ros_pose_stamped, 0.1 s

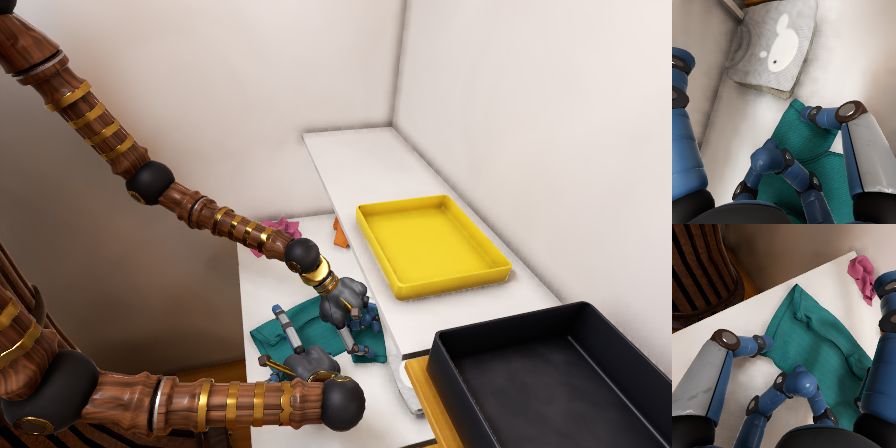R 499 -160 829, -11 74 -67, 99 14 0, 49, tips 0 -35 179, 140 0 161, 0 34 179, 26 0 113. L 707 -147 836, 51 -38 -77, -61 -80 -1, 53, tips 0 45 179, 139 0 161, 0 -27 179, 26 0 113. Camera 395 -660 1615, 30 75 -59, 94 -35 3
right_pose: {position: {x: 0.4990, y: -0.1602, z: 0.8287}, orientation: {x: -0.598, y: -0.690, z: -0.265, w: 0.310}}
right_gripper: {position: 0.0495}
right_thumb: {thumb_x: 0.0000, thumb_y: -0.0348, thumb_z: 0.1787}
right_index: {index_x: 0.1401, index_y: 0.0000, index_z: 0.1605}
right_middle: {middle_x: -0.0003, middle_y: 0.0343, middle_z: 0.1792}
right_ring: {ring_x: 0.0256, ring_y: 0.0000, ring_z: 0.1134}
left_pose: {position: {x: 0.7074, y: -0.1469, z: 0.8361}, orientation: {x: 0.890, y: -0.301, z: 0.324, w: 0.106}}
left_gripper: {position: 0.0526}
left_thumb: {thumb_x: 0.0000, thumb_y: 0.0454, thumb_z: 0.1793}
left_index: {index_x: 0.1394, index_y: 0.0000, index_z: 0.1608}
left_middle: {middle_x: -0.0003, middle_y: -0.0269, middle_z: 0.1791}
left_ring: {ring_x: 0.0258, ring_y: 0.0000, ring_z: 0.1134}

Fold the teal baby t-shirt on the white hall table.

right_pose: {position: {x: 0.4989, y: -0.1601, z: 0.8259}, orientation: {x: -0.598, y: -0.690, z: -0.265, w: 0.309}}
right_gripper: {position: 0.0499}
right_thumb: {thumb_x: 0.0000, thumb_y: -0.0352, thumb_z: 0.1788}
right_index: {index_x: 0.1403, index_y: 0.0000, index_z: 0.1603}
right_middle: {middle_x: -0.0003, middle_y: 0.0344, middle_z: 0.1792}
right_ring: {ring_x: 0.0257, ring_y: 0.0000, ring_z: 0.1139}
left_pose: {position: {x: 0.7108, y: -0.1538, z: 0.8280}, orientation: {x: 0.889, y: -0.302, z: 0.326, w: 0.108}}
left_thumb: {thumb_x: 0.0000, thumb_y: 0.0451, thumb_z: 0.1793}
left_index: {index_x: 0.1399, index_y: 0.0000, index_z: 0.1600}
left_middle: {middle_x: -0.0003, middle_y: -0.0270, middle_z: 0.1790}
left_ring: {ring_x: 0.0253, ring_y: 0.0000, ring_z: 0.1134}
